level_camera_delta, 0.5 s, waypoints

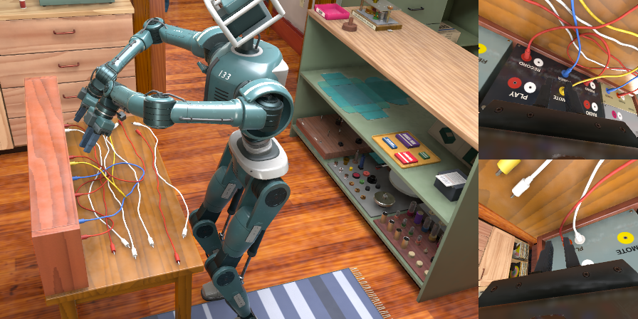R -535 1023 1644, -56 83 -6, 9 0 -100, 21. L -436 970 1376, -46 82 -34, 60 0 -80, 25. Base. Camera 1979, 4 58 81, 100 -7 0

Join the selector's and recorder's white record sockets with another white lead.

R530506511501567501500 L598523336500437499500 B500500500
